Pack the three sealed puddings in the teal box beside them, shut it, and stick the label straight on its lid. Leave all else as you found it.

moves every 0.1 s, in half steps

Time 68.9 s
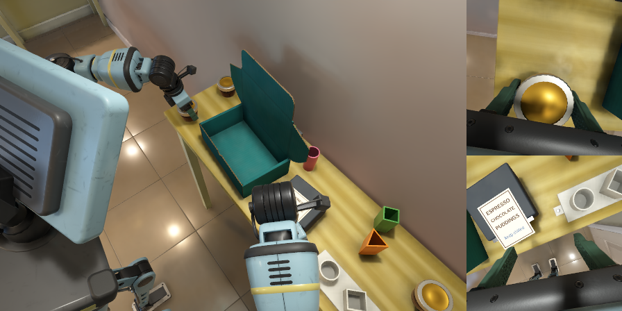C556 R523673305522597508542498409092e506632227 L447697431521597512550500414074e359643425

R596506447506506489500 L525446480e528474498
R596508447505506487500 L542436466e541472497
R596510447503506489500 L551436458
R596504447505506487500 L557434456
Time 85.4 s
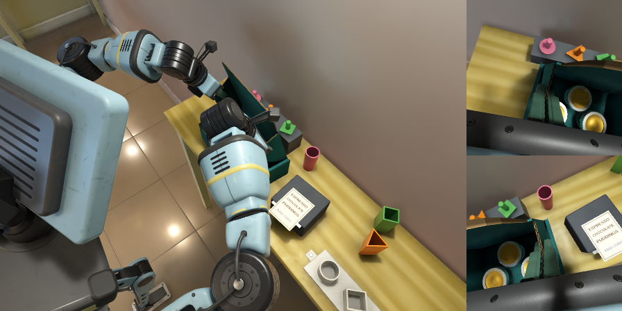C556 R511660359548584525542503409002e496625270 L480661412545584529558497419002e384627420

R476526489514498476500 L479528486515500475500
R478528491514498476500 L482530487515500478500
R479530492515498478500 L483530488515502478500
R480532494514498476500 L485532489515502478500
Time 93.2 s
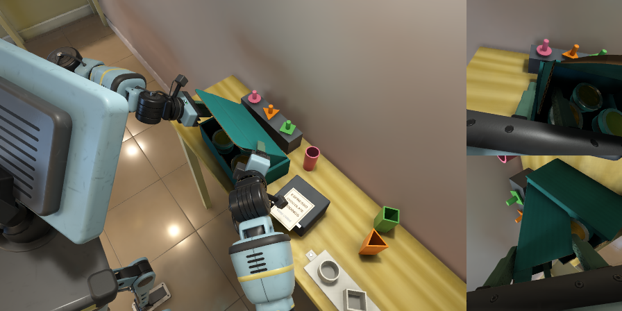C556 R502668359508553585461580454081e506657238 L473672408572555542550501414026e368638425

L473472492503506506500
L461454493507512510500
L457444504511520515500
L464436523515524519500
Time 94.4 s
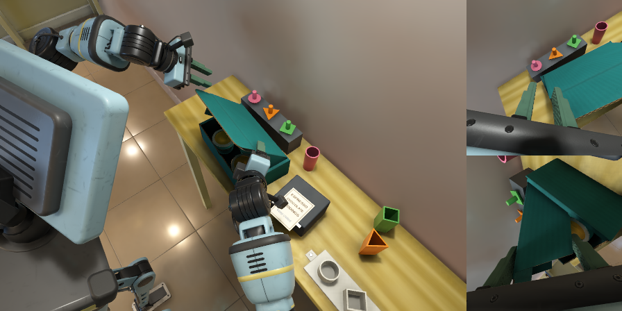C556 R502668359508553585461580454081e506658238 L474640406564573524491538408026e369620421

L540482449516528520500e562462476
L537486449516526520500
L535492446515526522500
L535496443515528522532
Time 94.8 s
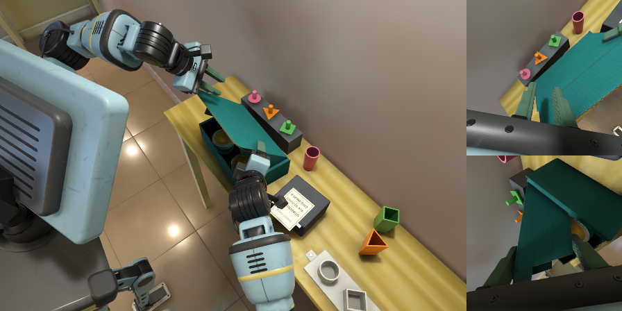C556 R502668359508553585461580454081e506658238 L483637394556580520465545418026e383613415

L535496443516528520500
L533496445516528520500
L533496445515528519500e558474457
L533498445515526519500e557476453
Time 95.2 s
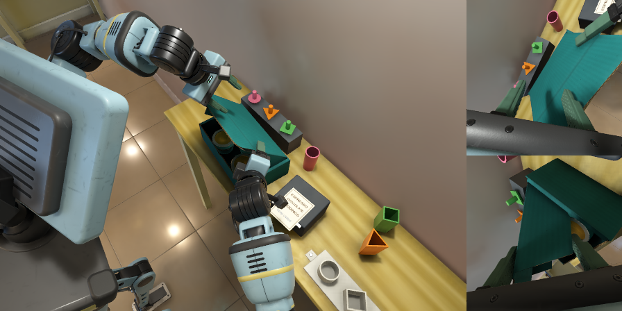C556 R502668359508553585461580454081e506657238 L489637384548585519445547431058e396608407

L531502442516526520500e557482450
L528506442515528522500e556486448
L528504442516528520500
L510516449512520516500
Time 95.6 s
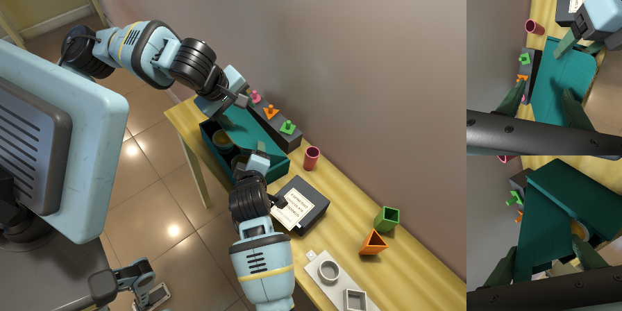C556 R502668359508553585461580454081e506658238 L495637371538590521425544451058e409605395

L484532465505510506500
L471544480
L474550486
L482556492
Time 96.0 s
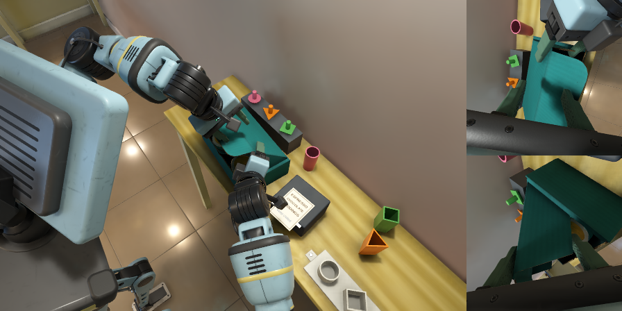C556 R502669359508552585462581454081e506658237 L491646364537590522422543455057e409607396

L493560498
L504560504e505520509
L514556509
L521550514
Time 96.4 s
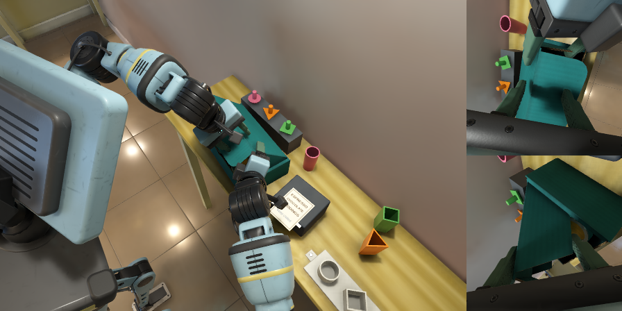C556 R502669359508552585462580454081e506658237 L492656365537590521422543455058e410611398

L526548517
L515528511
L493500498
L481476491
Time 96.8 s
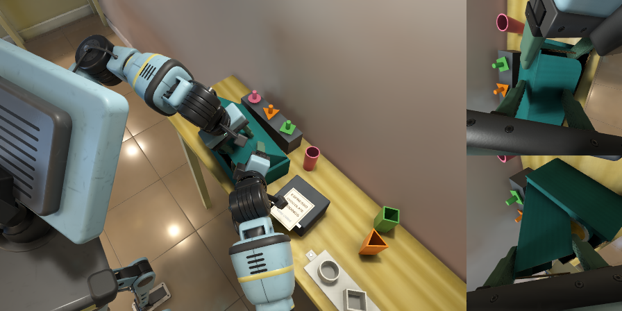C556 R502669359507552585461580454081e506658237 L493660366537591521421542455058e411614399

L479466489
L486472494
hold
L499498501
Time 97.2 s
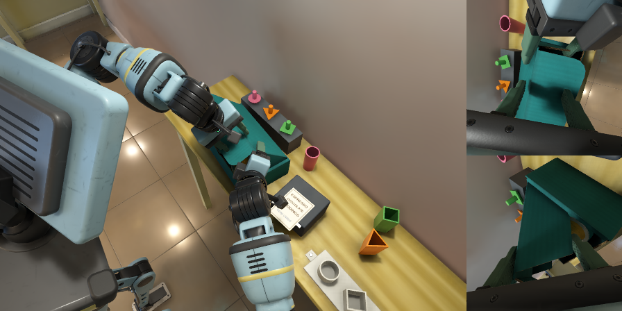C556 R502668359507552585461580454081e506658238 L491655365537591521421543455058e409611399

hold
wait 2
R500500500499500499523
hold
hold
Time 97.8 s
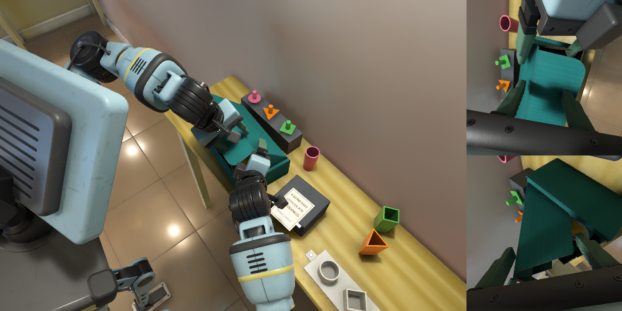C556 R502668359507553585461580454104e506657238 L491655365537590521422543455058e409611399

hold
R500500497499498499500
R503498489494492497500
R507496478489486494500
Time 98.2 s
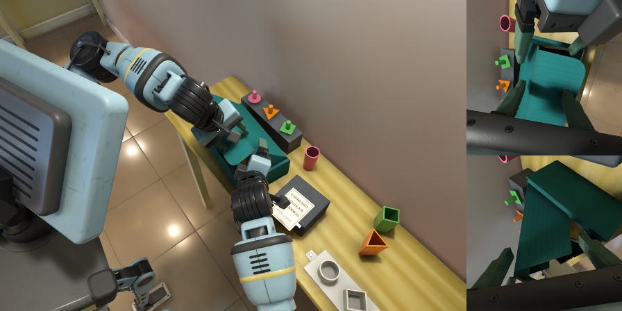C556 R503668357505555583464579450104e506656237 L491655365537591521422543455058e409611399

R511494468483482491500
R524496473482482492500
R549508503483490502500
R571522533484500512460
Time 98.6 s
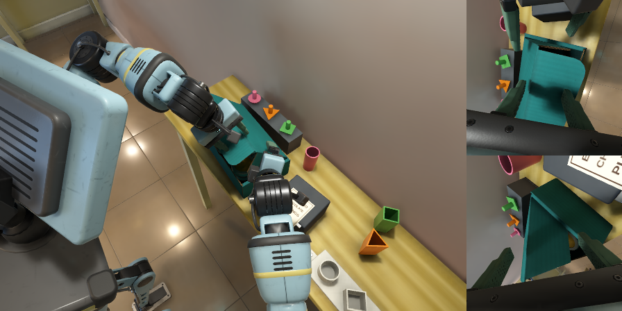C556 R511669355498565576471572437103e507652237 L491655365537590521422543455058e409611399

R579526547485504516460
R577526548485506516460
R568524547485508514460
R559520546488508511460
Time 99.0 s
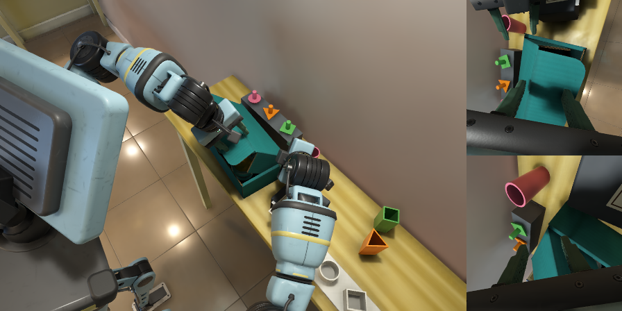C556 R527674365493573568460561431046e504651255 L491655365537591521422542455058e409611399

R542518548491506511461
R519516550491506511500
R505514553491506508500
R501520545493504507500
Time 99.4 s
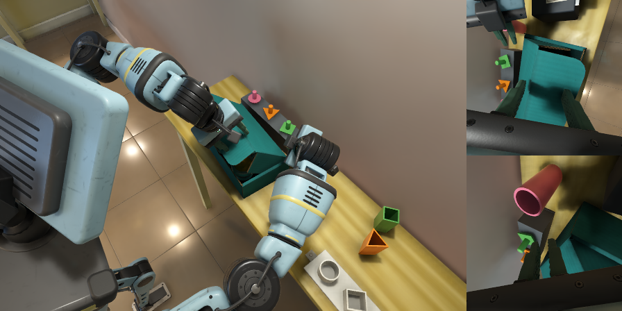C556 R530677376489576564453553429014e497647274 L491655365537591521422542455058e409611399

R499538528
R497548508497502500500 L501508501
R494538497 L504524502e500506503
R492518494500502500500 L507538505e504510502
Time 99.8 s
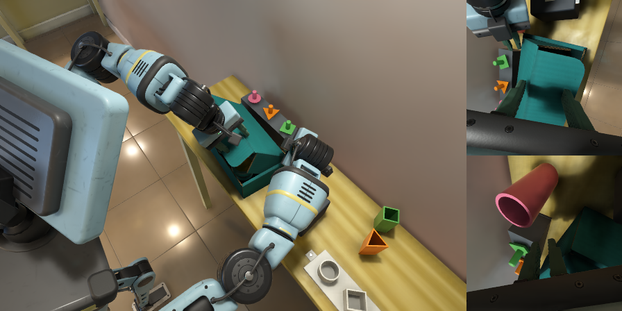C556 R529685378489577563452551429014e494650279 L491657365537591521421542455058e409612399

R493508495 L512542508
L518542511
L518542511
L515540508
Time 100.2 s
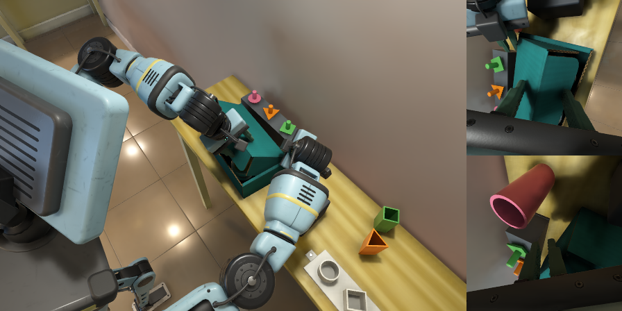C556 R529686378489577563452551429013e495651277 L494667367537591521421542455059e411616399

L508538503
L504536502
L500532500
L499526499
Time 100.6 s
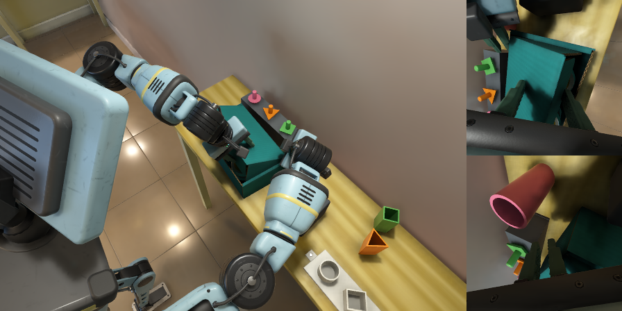C556 R529686378489577563452551429013e495651277 L494674367536591521421542455059e412619400

L497520497
L494518497
L493514495
L493508495
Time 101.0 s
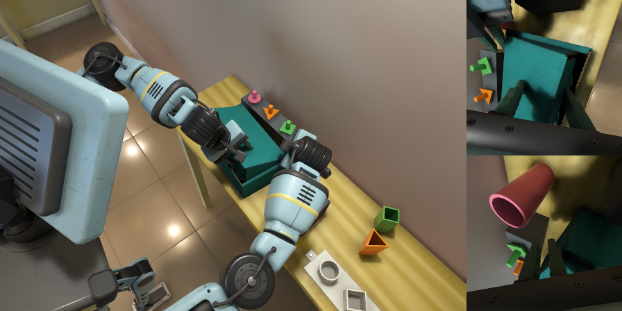C556 R529686378489577563452551429014e495651277 L493676366538590522422544455061e412620401

hold
hold
R506482495 L492502494491500517505e506494492
R512464486501502499536 L486504491483500529511
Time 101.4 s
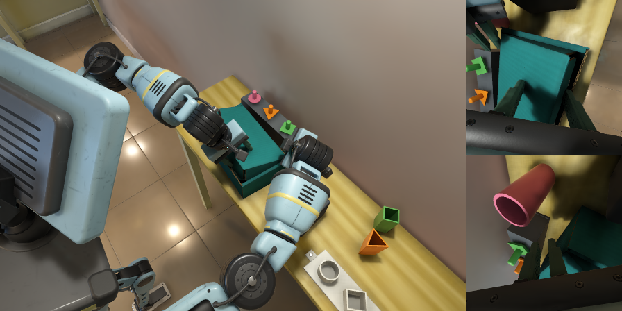C556 R529683377489577563452551429014e495650277 L492676366531593518419536453069e412620400

R507462475503506494500 L486508491485500528500
R494474464502508490500 L489512491489500521500
R489480459502510490500 L489518491489500518500
R482486451502510490500e531490422 L489520494489500518500
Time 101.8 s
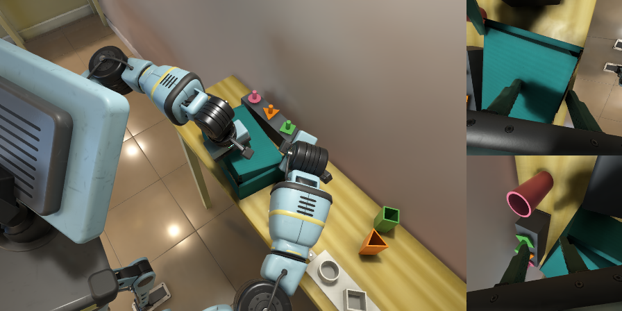C556 R528677370499576565450556434049e501649265 L490678364516598510415519451072e415622399

R478488444503514486500e529486413 L493524495488500519500
R474486437503516483500 L494528497488500519500
R469484431505518482500 L497530497491500514500
R465482424505520479500 L499532499
